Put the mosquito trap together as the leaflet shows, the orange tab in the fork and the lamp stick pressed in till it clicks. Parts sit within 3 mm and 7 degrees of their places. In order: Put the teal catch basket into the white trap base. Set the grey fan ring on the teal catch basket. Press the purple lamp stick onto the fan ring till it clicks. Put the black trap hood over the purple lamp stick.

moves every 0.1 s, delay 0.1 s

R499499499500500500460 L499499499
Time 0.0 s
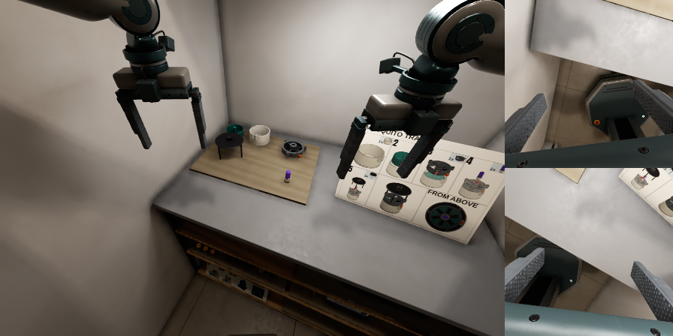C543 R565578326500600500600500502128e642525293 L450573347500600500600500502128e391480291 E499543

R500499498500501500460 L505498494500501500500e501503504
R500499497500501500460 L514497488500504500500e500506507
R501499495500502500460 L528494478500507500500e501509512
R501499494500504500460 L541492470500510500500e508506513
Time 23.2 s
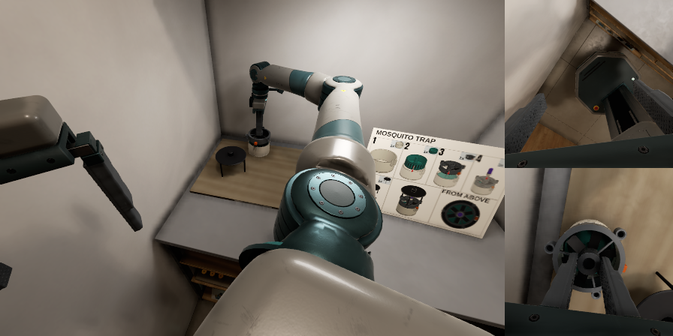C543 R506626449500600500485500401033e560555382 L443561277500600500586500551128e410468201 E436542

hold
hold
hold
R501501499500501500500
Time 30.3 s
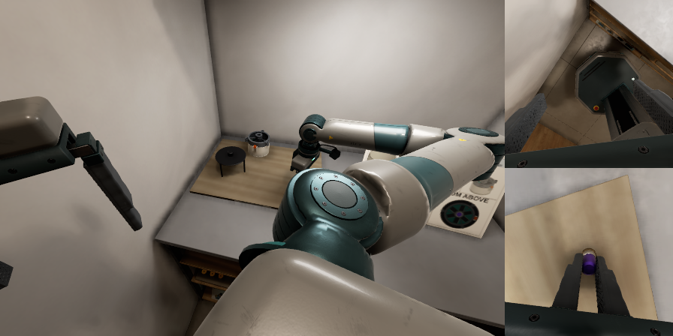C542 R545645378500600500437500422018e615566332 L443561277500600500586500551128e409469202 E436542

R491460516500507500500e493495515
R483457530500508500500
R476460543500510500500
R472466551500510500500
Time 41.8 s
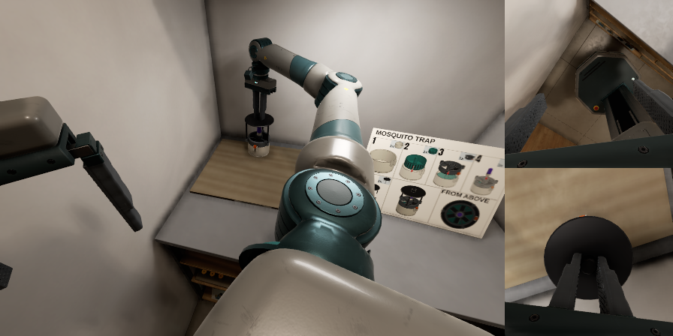C543 R506606449500600500425500566023e558553383 L443561277500600500586500551128e410468202 E436542

R500505498
R500505498
R501505499
R501505499
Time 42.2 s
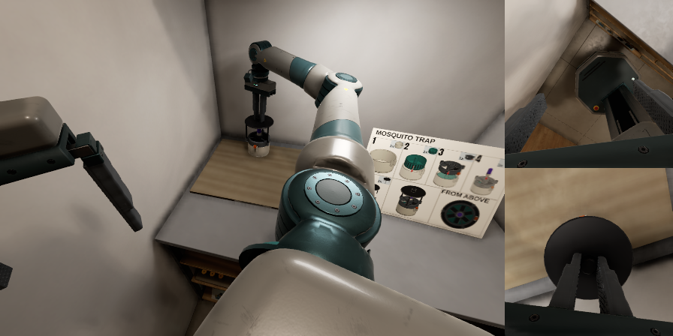C543 R506609449500600500425500566023e558553383 L443561277500600500586500551128e410468202 E436542

R500505498
R500505498
R500503498
hold
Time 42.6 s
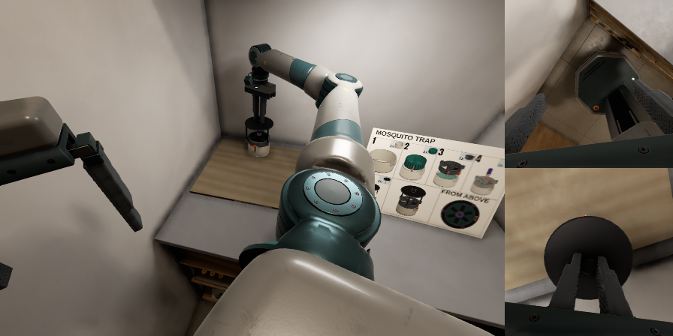C543 R506611449500600500425500566023e559554383 L443561277500600500586500551128e410468202 E436542

hold
R500500498500500500529
hold
hold
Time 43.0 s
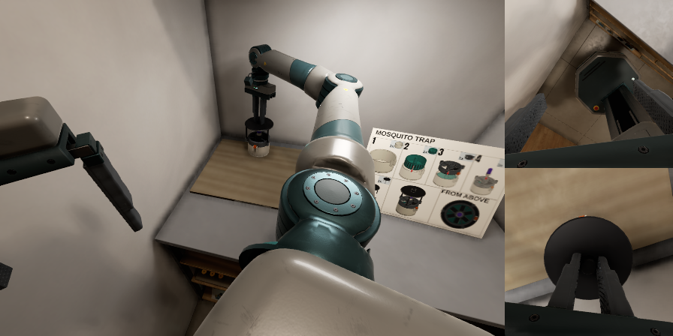C542 R506611449500600500425500566040e559554383 L443561277500600500586500551128e410468202 E436542

hold
R501496499
R501488499
R501477499
R500463499
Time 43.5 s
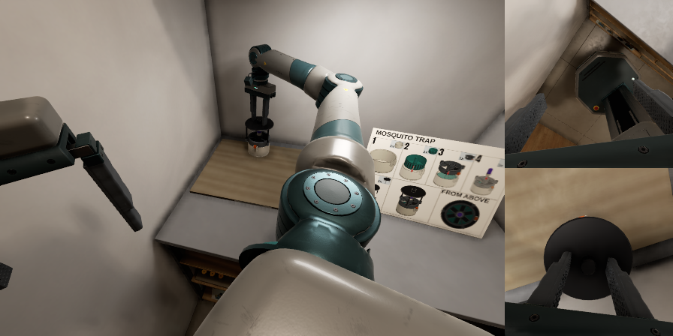C543 R506611449500600500425500566052e559554383 L443561277500600500586500551128e410468202 E436542

R500453498
R500452498
R500458498
R501468498
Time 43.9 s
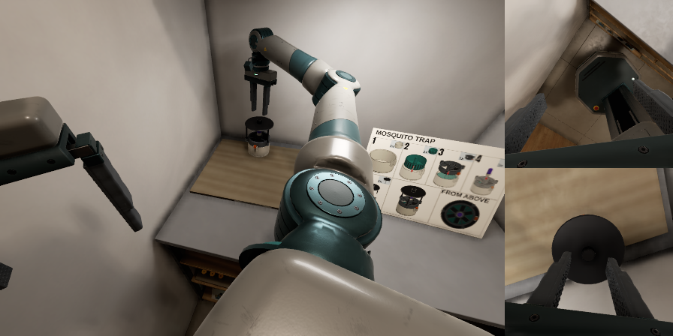C542 R506597449500600500425500566052e556552384 L443561277500600500586500551128e410468202 E436542

R501477499
hold
hold
R501497498
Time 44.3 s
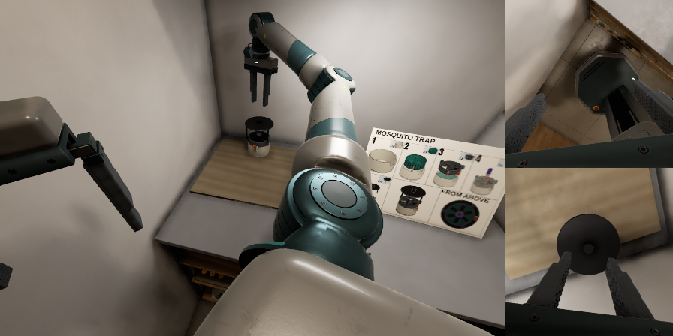C542 R506588449500600500425500566052e553551385 L443561277500600500586500551128e410468202 E436542

R501498498
hold
hold
hold
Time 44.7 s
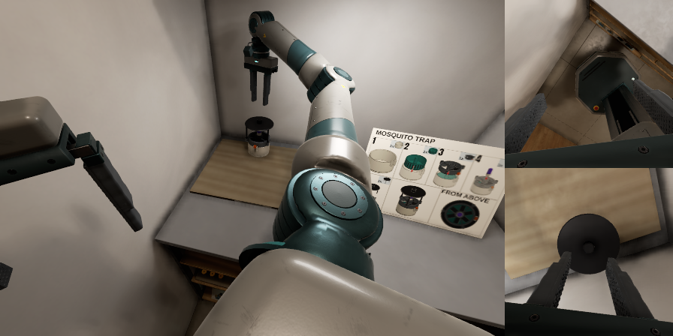C542 R506588449500600500425500566052e553550385 L443561277500600500586500551128e410468202 E436542

hold
hold
hold
hold
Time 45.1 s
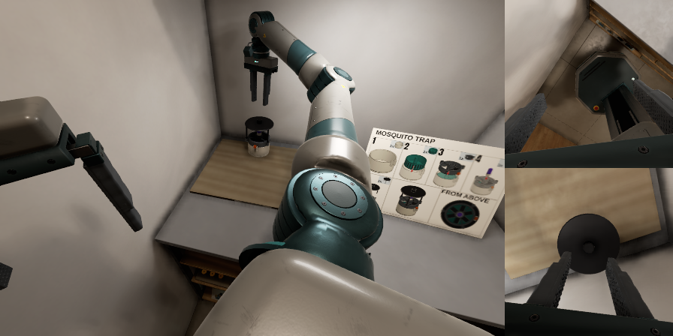C542 R506588449500600500425500566052e553550385 L443561277500600500586500551128e410468202 E436542

done
